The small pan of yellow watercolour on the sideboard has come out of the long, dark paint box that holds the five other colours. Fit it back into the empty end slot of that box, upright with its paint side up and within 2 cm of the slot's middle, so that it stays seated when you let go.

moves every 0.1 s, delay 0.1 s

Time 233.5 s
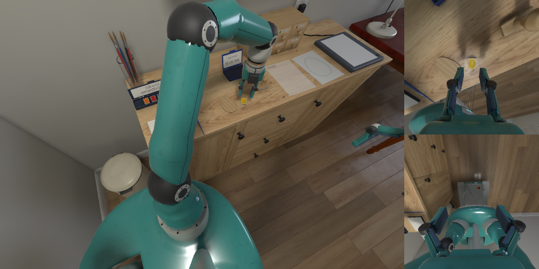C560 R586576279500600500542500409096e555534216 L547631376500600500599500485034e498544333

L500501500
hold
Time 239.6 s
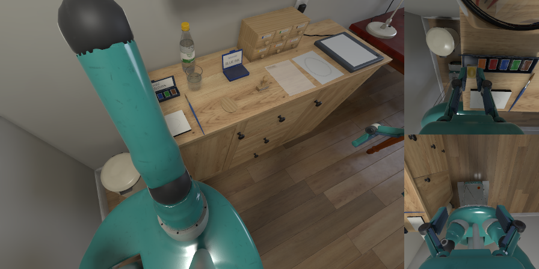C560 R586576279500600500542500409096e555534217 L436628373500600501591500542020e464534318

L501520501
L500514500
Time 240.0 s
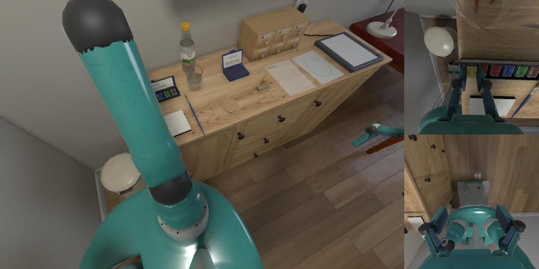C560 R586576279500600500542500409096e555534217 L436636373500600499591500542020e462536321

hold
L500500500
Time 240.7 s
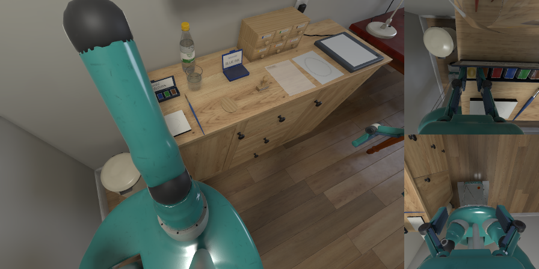C560 R586576279500600500542500409096e555534217 L436637373500600500591500541023e462537321

hold
L499498500
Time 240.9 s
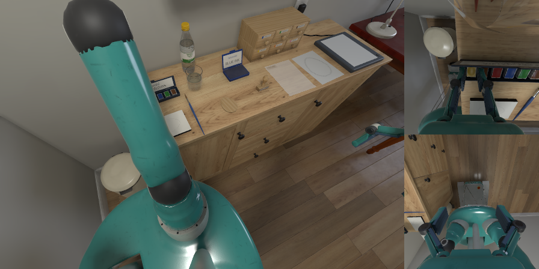C560 R586576279500600500542500409096e555534217 L436637373500600499591500541024e462537321

L499492500
L500483500
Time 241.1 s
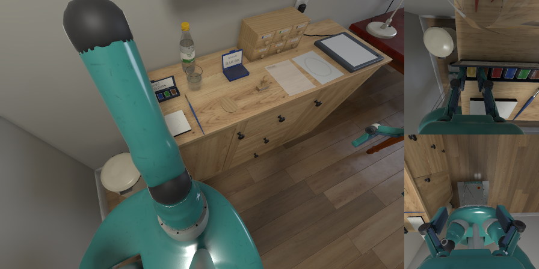C560 R586576279500600500542500409096e555534217 L436636373500600499591500541024e462536321

L500471499
L500462499500500500526
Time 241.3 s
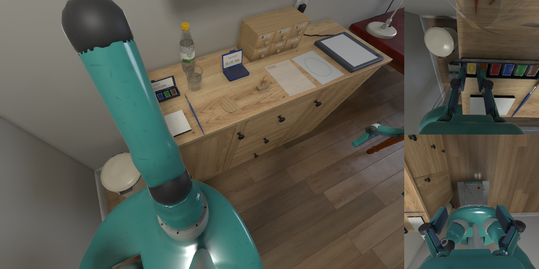C560 R586576279500600500542500409096e555534217 L436630373500600500591500541024e463535318

L501455497
L503453494
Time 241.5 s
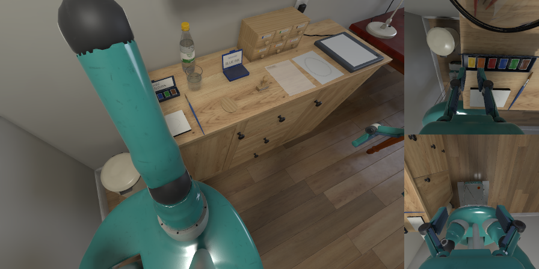C560 R586576279500600500542500409096e555534217 L436621373500600500591500541026e465532315

L504462490
L505475488
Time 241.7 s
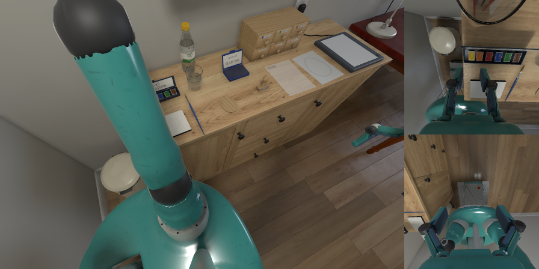C560 R586576279500600500542500409096e555534217 L437612371500600500591500541048e467530310

L504488492
hold
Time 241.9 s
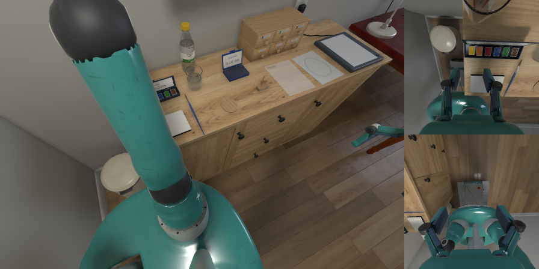C560 R586576279500600500542500409096e555534217 L438609369500600500591500541050e469529308

hold
hold
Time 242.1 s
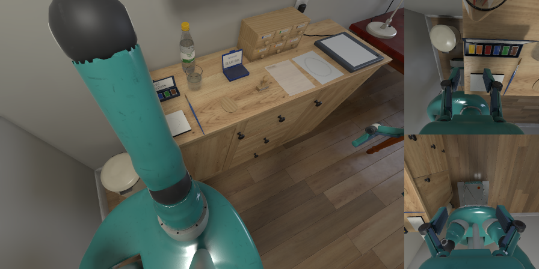C560 R586576279500600500542500409096e555534217 L438609369500600499591500541050e469529308

hold
hold
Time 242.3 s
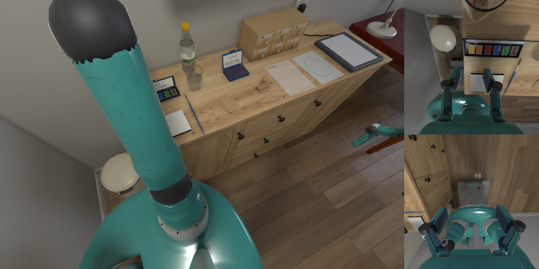C560 R586576279500600500542500409096e555534217 L438609369500600499591500541050e469529308

hold
hold
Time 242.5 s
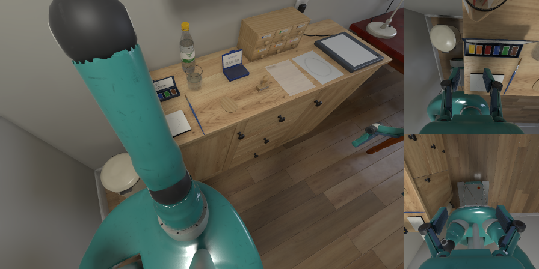C560 R586576279500600500542500409096e555534217 L438609369500600499591500541050e469529308

hold
hold
